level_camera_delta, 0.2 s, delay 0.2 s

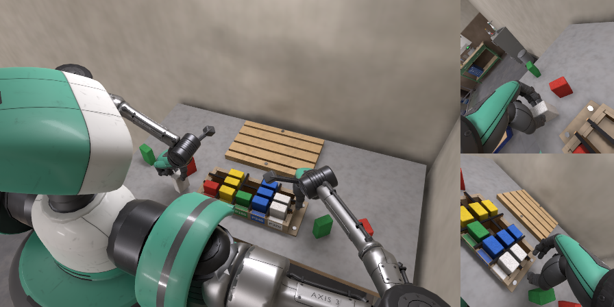R 123 774 536, -9 100 -3, 17 5 98, 37, tips 15 21 124, 24 73 126, 6 73 125, -10 41 61, -22 40 55. L -228 796 660, 1 100 0, 75 -1 -66, 21, tips 15 -29 124, 24 -64 125, 6 -65 125, -10 -40 63, -21 -39 57. Base. Camera 882, -6 73 68, 100 8 0

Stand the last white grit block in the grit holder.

R554508460503452512501t500500500i500500500m500500500r500499505l501499503 L548430490500521501485t501489497i499508498m500506498r500500496l500500497 B500500500
